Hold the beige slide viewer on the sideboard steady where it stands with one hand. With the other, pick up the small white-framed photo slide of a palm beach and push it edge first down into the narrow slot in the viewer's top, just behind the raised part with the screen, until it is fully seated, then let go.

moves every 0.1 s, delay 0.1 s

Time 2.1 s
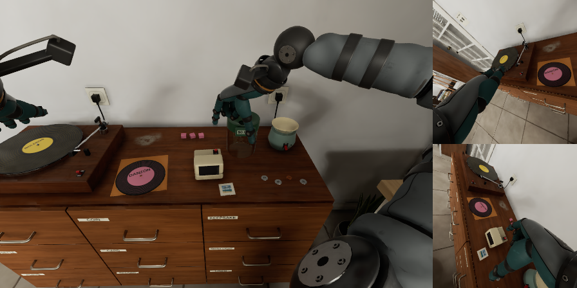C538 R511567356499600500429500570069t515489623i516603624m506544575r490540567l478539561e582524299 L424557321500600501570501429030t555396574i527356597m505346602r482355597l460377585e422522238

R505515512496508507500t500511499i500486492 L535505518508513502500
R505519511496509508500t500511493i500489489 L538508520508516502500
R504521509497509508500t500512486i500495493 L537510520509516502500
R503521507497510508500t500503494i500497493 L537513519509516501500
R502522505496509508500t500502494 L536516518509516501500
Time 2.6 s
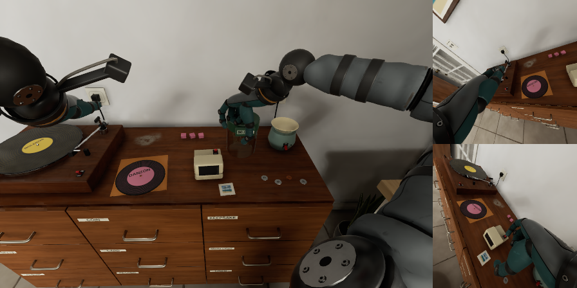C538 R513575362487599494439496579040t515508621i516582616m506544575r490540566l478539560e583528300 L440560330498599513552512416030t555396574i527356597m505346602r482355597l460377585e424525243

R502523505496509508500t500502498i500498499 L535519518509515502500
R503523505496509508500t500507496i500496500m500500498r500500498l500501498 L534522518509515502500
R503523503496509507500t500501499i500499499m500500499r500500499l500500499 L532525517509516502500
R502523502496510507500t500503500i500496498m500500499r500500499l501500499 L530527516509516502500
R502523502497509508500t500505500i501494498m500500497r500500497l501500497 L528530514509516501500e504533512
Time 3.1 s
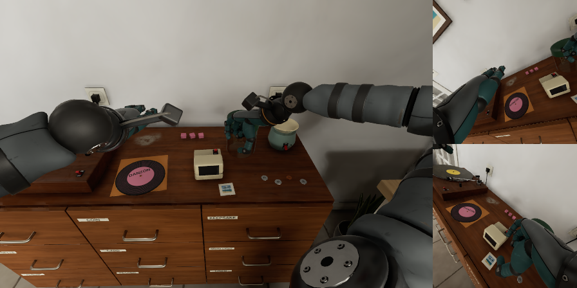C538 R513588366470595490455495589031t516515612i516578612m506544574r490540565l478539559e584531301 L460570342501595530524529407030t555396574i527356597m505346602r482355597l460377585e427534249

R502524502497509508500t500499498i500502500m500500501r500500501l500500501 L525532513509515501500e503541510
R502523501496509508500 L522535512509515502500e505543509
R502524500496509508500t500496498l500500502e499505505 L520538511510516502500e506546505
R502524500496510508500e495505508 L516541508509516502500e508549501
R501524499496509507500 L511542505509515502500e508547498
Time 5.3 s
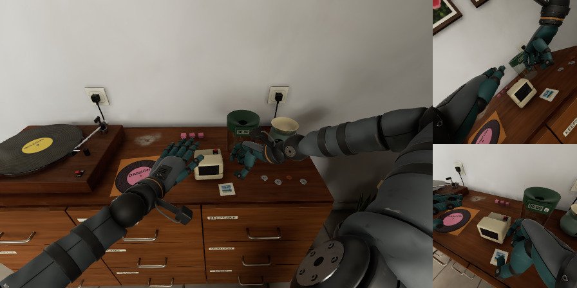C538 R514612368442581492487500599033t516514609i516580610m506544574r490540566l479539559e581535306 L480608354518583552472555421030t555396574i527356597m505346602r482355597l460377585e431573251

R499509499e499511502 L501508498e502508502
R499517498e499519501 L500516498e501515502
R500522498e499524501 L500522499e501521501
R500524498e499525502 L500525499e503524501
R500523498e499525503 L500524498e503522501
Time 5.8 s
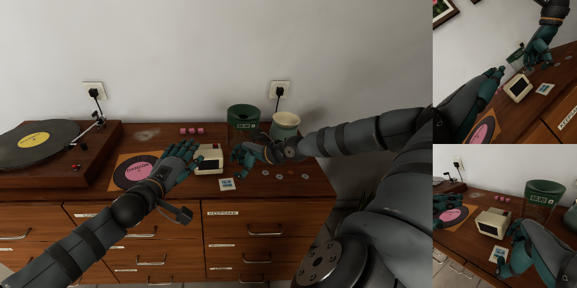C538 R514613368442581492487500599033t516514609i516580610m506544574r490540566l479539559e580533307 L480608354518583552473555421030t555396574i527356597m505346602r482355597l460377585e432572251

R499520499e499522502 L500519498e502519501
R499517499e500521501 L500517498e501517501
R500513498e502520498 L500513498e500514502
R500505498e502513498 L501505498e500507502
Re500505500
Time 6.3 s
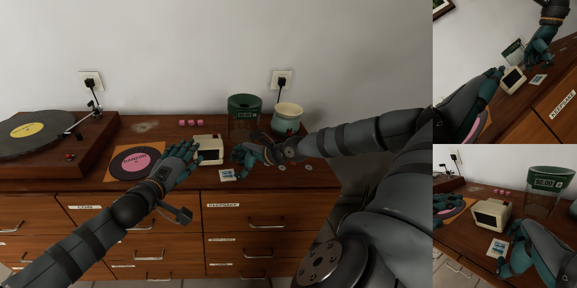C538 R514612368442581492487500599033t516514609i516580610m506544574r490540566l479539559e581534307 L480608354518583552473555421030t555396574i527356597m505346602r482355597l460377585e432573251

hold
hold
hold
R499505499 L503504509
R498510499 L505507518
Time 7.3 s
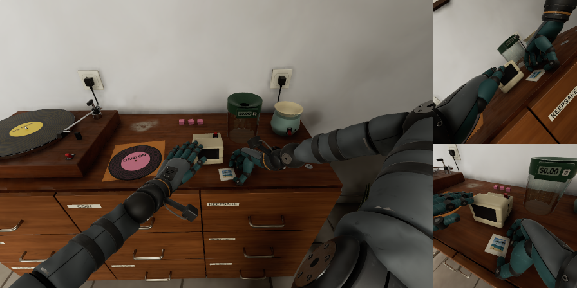C538 R514619368442581492487500599033t516514609i516580610m506544574r490540566l479539559e579537309 L481616360518583552472555421030t555396574i527356597m505346602r482355597l460377585e440573256

Ri499501500e498503502
hold
Lm499502503
Rt499499501i499501501 Lm499503503
L500500498m499502502
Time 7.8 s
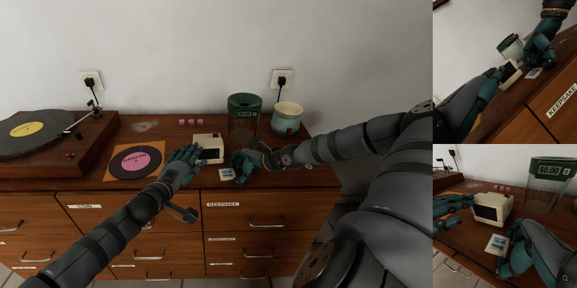C538 R514619369442581493487499599033t516514609i516580610m506544574r490540566l479539559e578538310 L481617360518583553472556422031t555396574i527356597m505344599r482355597l460377585e441575256

Rt498499501i499502501
L500501498m499504504
Lm499505505
hold
L499500498500500500500m500504505
Ri499503501
R500503498t500505497i501496497 Lm500504505
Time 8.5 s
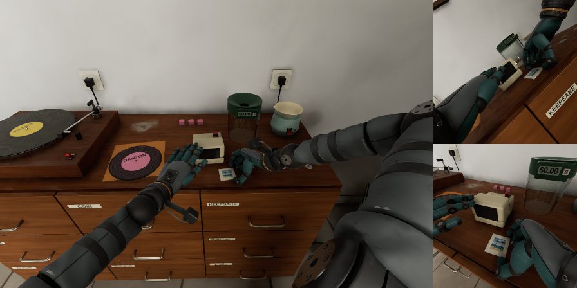C538 R514619369442581493487499599033t516513609i515579610m506544574r490540566l479539559e579538310 L482617360518583553472556422030t555396574i527356597m504345599r482355597l460377585e441575256

R500505498 Lm499505506
Lm499506507
Rt500505499i500496500
Rt500502499i500498499 Lm499507507
Rt500505499i500495499m500500498r500500498l500500499 Lm499507507
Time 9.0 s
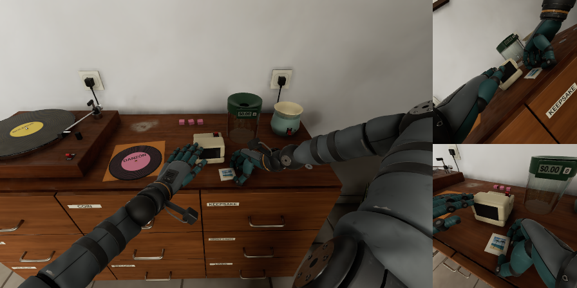C538 R514619369442581493486499599028t516517607i516577608m506544574r490540566l479539559e578538311 L482617360518583553472556422030t555396574i527356597m505345600r482355597l460377585e441575256

Rt500507499i501493498m500500497r500500497l500500497 Lm499507507
Rm500500497l501500497 Lm498507508
Rm500500497r500500497
R499498497m500500497r500500497l501501498 L500495497498499499500
R499493497m500500497l500500498 L501489497497499497500
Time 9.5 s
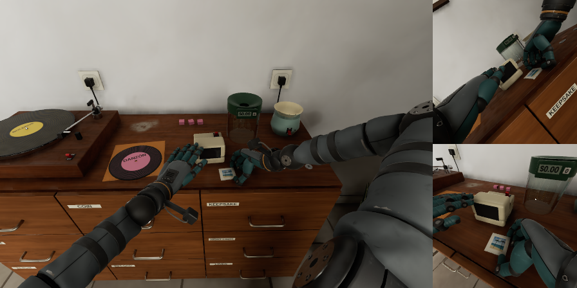C538 R514620369442581493486499599028t517517607i516577608m506544571r490540563l479539556e578538310 L482617360518583553472556422030t555396574i527356597m505346601r482355597l460377585e441575256

R499488498t500507498m500500497r500500497l500500498 L503486497496498496500m498506506e498490503
R499485498501499500500m500500497l500500498 L505485497495498495500e499486503
R499484498504497497500m500500497r500501497l500501498 L508487497494498494500m500497497e503485506
R498485498508494494500 L509490498493498494500m501494494e506489505
R497485498510491492500m500500497l500501498e488479502 L508495498493498494500e508494505
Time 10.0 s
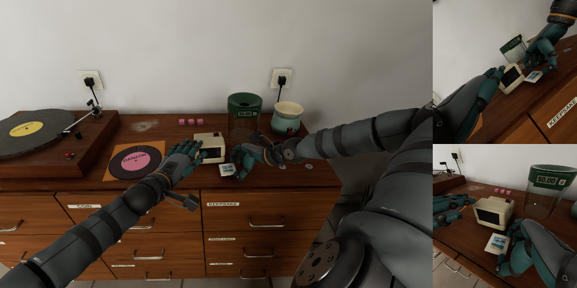C538 R514613368444583493484497599027t517518607i516577608m506544566r490540559l479540553e579533308 L484611359523585546479551417027t555396574i527356597m503352608r482355597l460377585e439569257

R496483499511490492500m500501498r499501498 L506498499494498494500m501497497e508496504
R496482499511490491500 L505499498496499496500e507499503
R496483499511490491500 L503500497498499498500
R496484500512490491500r500502499l500501500 L501504497
R496484501512490491500 L501507497
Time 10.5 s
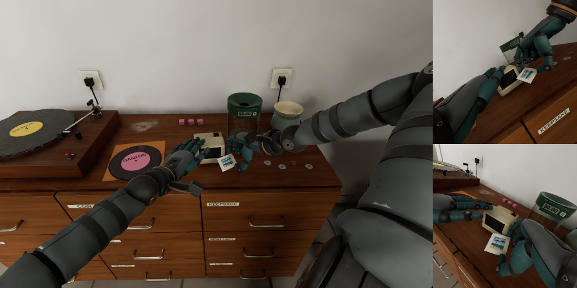C538 R513606369458591501467484593028t517518607i516577608m506545563r490542556l478541551e572521308 L487610359530587539485544412030t555396574i527356597m504346602r482355597l460377585e442567259

R495484502511490491500 L501508497
R495485502511490492500 L501508497e505509500
R495486503511490492500 L501507498m500499499e506510499
R494486504512490491500 L501507497m500499499e505508500
R494486505512490491500 Le503504500
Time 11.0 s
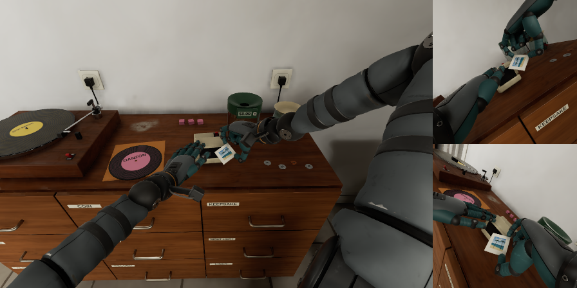C538 R511597372474595516444471578028t517518607i516577608m506545563r490543556l478542551e566513307 L487614359530587539486544412031t555396574i527356597m505344599r482355597l460377585e444571259

R493487505511490491500 L500503497m499502502
R494488507511490491500 Lm499503503
R493489507511490491500 L500501497i500502502m499504504
R493490508512490492500 Lm499505506
R492490508512490492500e495501504 Li500502503m499507508
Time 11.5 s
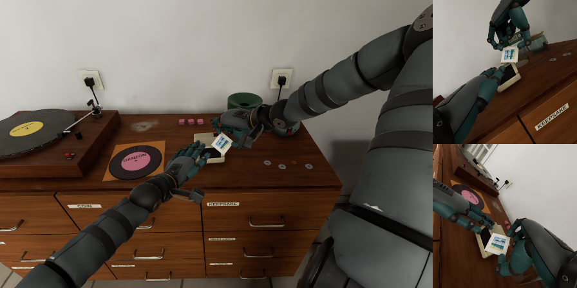C538 R508590376486593533425468558028t517518607i516577608m506545563r490543556l478542551e560508306 L487615360530587540486545412032t555396574i527355595m505343597r482355597l460377585e444572258

R492492508511490491500e499504505 Lm498507508
R492493509511490491500e497504506 L500502496498500500500i499502503m498507508
R491494509512490491500e493503507 Li499501501m498507508
R491495510512490491500e495505508 Lm498508509
R491497510512490492500e499508509
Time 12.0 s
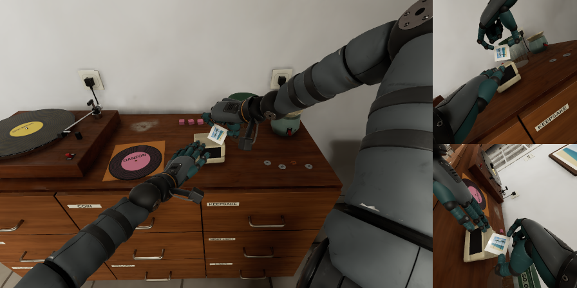C538 R504585383493586551411472535028t517518607i516577608m506545563r490543556l478542551e557508308 L487614360530586540486546412031t555396574i527356597m505344598r482355597l460377585e444572258

R491498510511490492500e496508509 Li500501501m498506507
R491499510511490491500 Li500502502
R491501510512490491500 L500502496m498507508
R491503510512490492500
R492505509511490492500 Lm498508509
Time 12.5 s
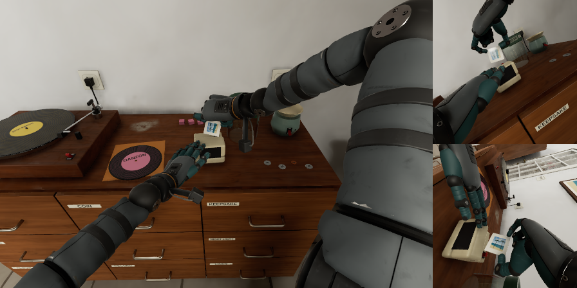C538 R499584390495573568402483511028t517518607i516577608m506545563r490543556l478542551e554511313 L487614360530586540485546412031t555396574i527357597m504344598r482355597l460377585e444572258

R492507508512490491500
R493510506511491491500 L500503496m498508510
R495512503508494494500e500514510 Lm498509510
R497512500505496497500e503514508 Lm498510511
R500508499e500508505 Lm498508509
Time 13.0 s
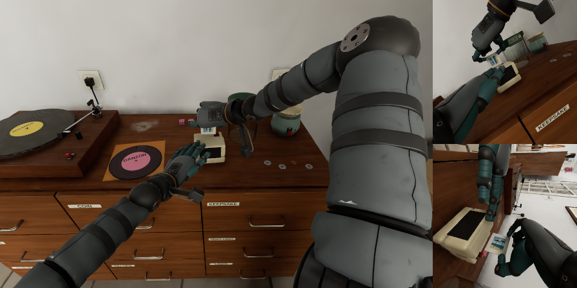C538 R495589395493559580400498493028t517518607i516577608m506545563r490543556l478542551e551516318 L487614360530586540486546412030t555396574i527357597m505345600r482355597l460377585e444572259

Re499504503 Lm498509510
Li499500500
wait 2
Rt498506498
R499499497
hold
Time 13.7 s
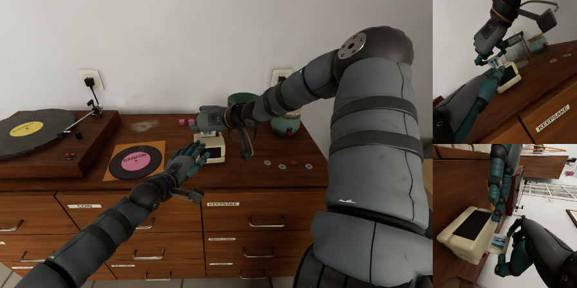C538 R495591396492558581400499491028t517518607i516577608m506545563r490543556l478542551e551518319 L487614360530586541486546413030t555396574i526357597m504345600r482355597l460377585e444572259

R500499497 Lm498510510
R500499498
Li501500500m498511510
Lm498512511
R501501497500499500500 Lm498513512
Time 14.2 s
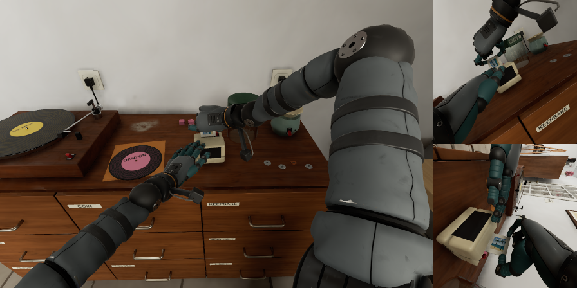C538 R495591395492558581400499491028t515518607i516577608m506545563r490543556l478542551e551518319 L487614360530586541486546413030t555396574i527357597m504345600r482355597l460377585e444572259

R502504495500498501500
R502506495499498502500
R501506496 Li499500500m498513512
R500506497
R500506498
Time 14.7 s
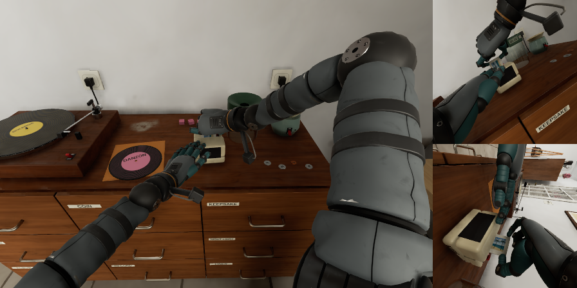C538 R495593394489559580401498489028t515518607i516577608m506545563r490543556l478542551e553520319 L487614360530586541486546413030t555396574i527357597m504346601r482355597l460377585e444572259

R500507499t500506498i501492497 Lm498513513
R500507498
R500507498
R500507498
R500505498 Lm498513513
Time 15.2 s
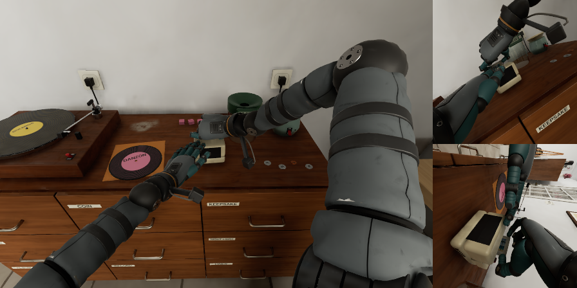C538 R495598394489559580401498489028t515518607i516577608m506545563r490543556l478542551e553522321 L487614360530586541486546413030t555396574i526357597m504346601r482355597l460377585e444572259

hold
Rt502506499
hold
hold
Rt501503499i500496499 Lm499513513
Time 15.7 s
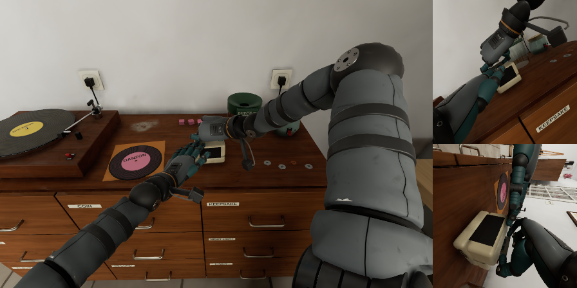C537 R495599394490559580401498489028t514518607i516577608m506545563r490543556l478542551e552523321 L487614360530586541486546413030t555396574i526357597m504346601r482355597l460377585e444572259

Rt500501500i500500501
Rt500499500i500501500 Lm499514514
Rt500498501i500502502
Rt500497502i499503503
R500500499 Lm498513513
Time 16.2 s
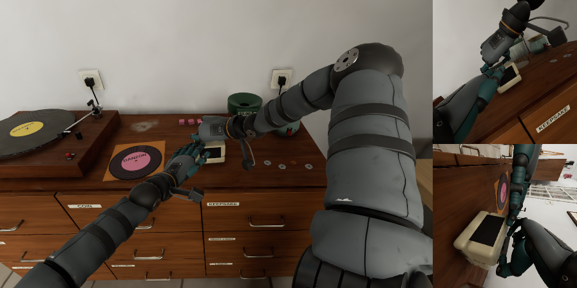C537 R495599394490559580401498489028t514518607i516578608m506545563r490543556l478542551e552523321 L487614360530586541486547413030t555396574i526357597m505346602r482355597l460377585e444572259

Rt500497502
Rt500497502i500501501 Lm498514513
R500497498497500500500i500501501
R500492499493500499500
R500486502490500499500m500500501 Lm498513512
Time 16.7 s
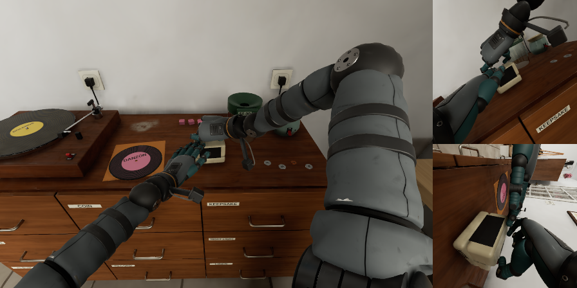C537 R495599394489560579401497489033t513514609i515581611m506545563r490543556l478542551e553523321 L487614360531586541486547413029t555396574i526357597m505347602r482355597l460377585e444572259

R500482504489500499500t501499500i500499499m500499505r500499502l500500503
R499486502490500499500m500500506r500498506l500499504
R499493500t501500500m500500506r500498504l501498506
Rt501500500m500500506r500498506l501499503
Rm500499505r500499505 Lm497513513
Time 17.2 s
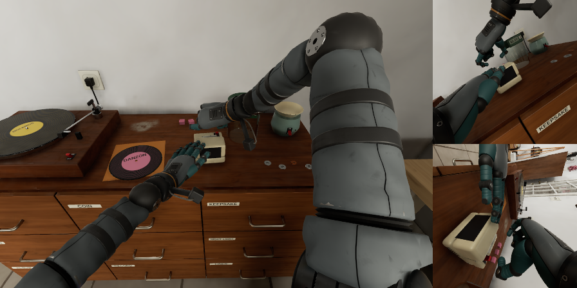C538 R495593395490572568401498489034t514513609i515580611m506544569r490541560l478541555e541514319 L487614360531586541486547413029t555396574i526357597m505346602r482355597l460377585e445572259

Rl500500502
R499499500497500500500t501505497i501495497r500500503l500499503e494502502
R499499503491500499500t502511497i502489497e483504504
R500500504487500498500t502512498i502489498 Lm498513512
R500500501486500498500t502510499i501494499e480508506
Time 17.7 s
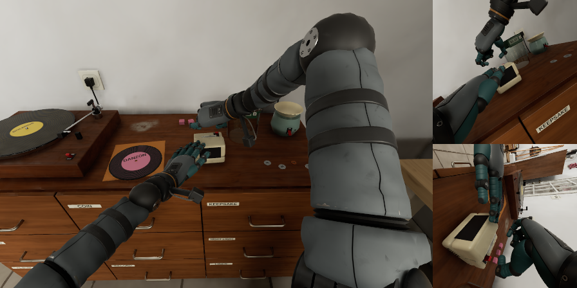C538 R495593396491577563401497489026t516518607i516575608m506543574r490540566l478539559e537515320 L487614360531586541486547413030t555396574i526357597m504346602r482355597l460377585e444572259

R499500499486500499500t501507500i500495500
R500500499487501499500t500497500i500498499r500500499e489513508 Lm497513512
R500501499487501498500t500496499i501495499m500500498r500500498l501500499e493516509
R499502499486500499500t500499500i500497500m500500501r500500499l501500500
R500506499489500499500t500503500m500500501e496522510
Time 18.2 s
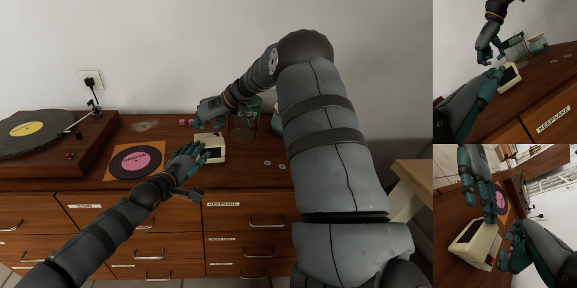C538 R495594396494591541401498490015t517525607i517566607m506543574r490540566l479539559e530520324 L487614360531586541486547413029t555396574i526357597m504347602r482355597l460377585e444572259

R500510498t500504500r500500501l500500501e502515507
R501511498t500501499i500498499e504509504
R501512498t500503498i501496498m500500498r500500498l500500499e503509504
R500510499t500499500i500499500m500501500r500501500l500499500e502510504
R499508499t500502500i500498500m500500499r500500499l500500499e502509503
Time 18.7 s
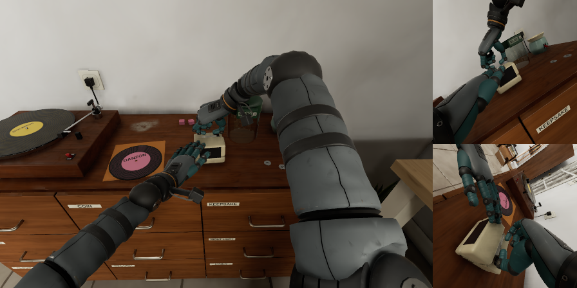C538 R495600395495595532401498490010t517528606i518563607m506543574r490540566l479539559e530527327 L487614360531586541485547413029t555396574i526357597m504347602r482355597l460377585e444572258

R500507498t500501502i499502501m500500501r500500501l500500501e502507503
R500507498499500500500t501501502i500503501 Lm499514513
Ri499503501
Rt501498503
Ri499503502
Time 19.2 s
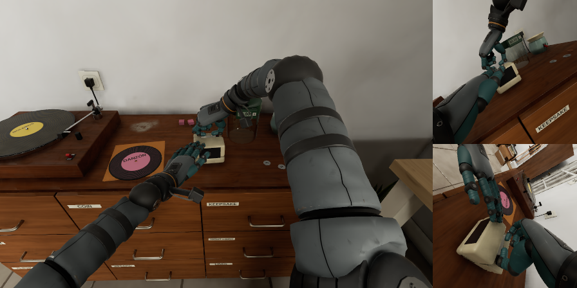C537 R495600396494595532401497490007t517531605i518564607m506543574r490540566l478539560e531528328 L487614360530586541486546413029t555396574i526357597m503346602r482355597l460377585e444572259

R500507498 Lm500514513
R500509498t502497504
R500510498
hold
Rt502496504
R500510498
hold
R500505498t501490504i499507500e505503500 Lm500514514
R500495498t500483505i498514500e508499499
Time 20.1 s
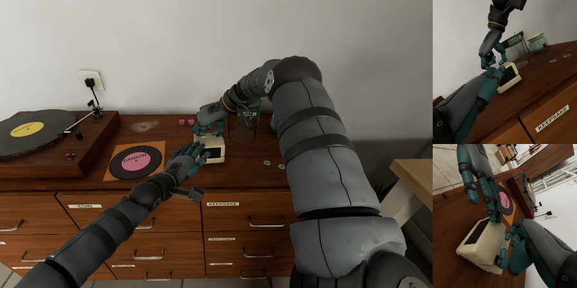C537 R495600396495595532401498490009t517530605i517566608m506543574r490540566l478539560e530529328 L487614360530586540486546412029t555396574i526357597m504346601r482355597l460377585e444572260

R502487497t499477506i498517503e510494497
R502480495t497480505i498510504e510490496
R502478491t498495501e512486493 L501501494
R503480487t499503500i500499501e514485492 L501496494m498514513
R502482483t500506499e513483490 L500490493m498513512
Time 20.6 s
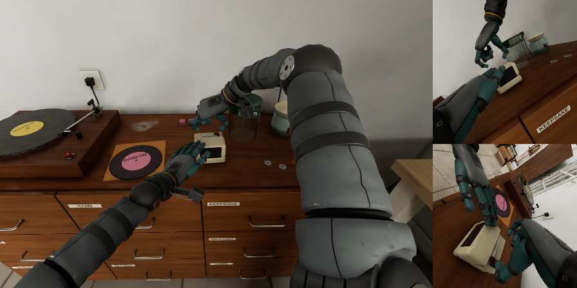C538 R496593394495595532401498490042t515506612i515583612m506543574r490540566l478539560e536523325 L487613360531586541486547413029t555396574i526357597m505347603r482355597l460377585e444572259

R501484480e512483489 L498485488m499513511
R501486479e513486489 L496479482m499508507
R501489480e512490491 L495474479
R502493484 L495473479m501491492
R502496488 L496476480m501488488
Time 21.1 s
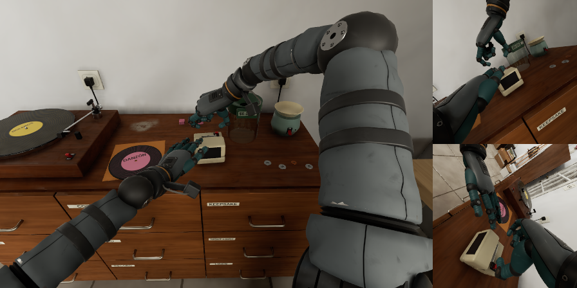C538 R496585384494595532401498490036t515512611i515582612m506543574r490540566l478539560e545514318 L486604354530587539486544411023t555396574i526357597m503360615r482355597l460377585e435568255

R501498492 L497480483m501489489
L497484486
L498489490
hold
R500499498
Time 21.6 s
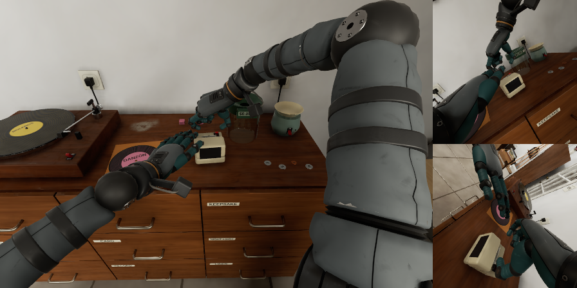C538 R497584381494595532401498490036t515512611i515582612m506543574r490540566l478539560e546512316 L483594347530587538486544411029t555396574i526357597m504347602r482355597l460377585e427565251

hold
hold
hold
hold
hold
